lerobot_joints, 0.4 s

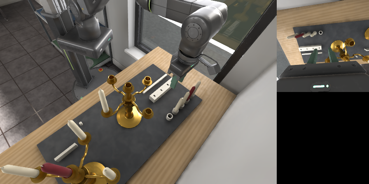R joints 25 63 20 0 97 2, 691 -363 317, 0 0 -100, -45 -89 0, 36. Torso joints 468. Camera 649 -738 742, -16 54 -83, 94 33 4
{"j1.pos": 24.8, "j2.pos": 62.9, "j3.pos": 20.2, "j4.pos": 0.1, "j5.pos": 97.0, "j6.pos": 2.0, "grip.pos": 33, "t1.pos": 467.9}

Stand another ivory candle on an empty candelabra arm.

{"j1.pos": 20.6, "j2.pos": 70.1, "j3.pos": 17.1, "j4.pos": 0.3, "j5.pos": 92.7, "j6.pos": 6.2, "grip.pos": 33, "t1.pos": 467.9}
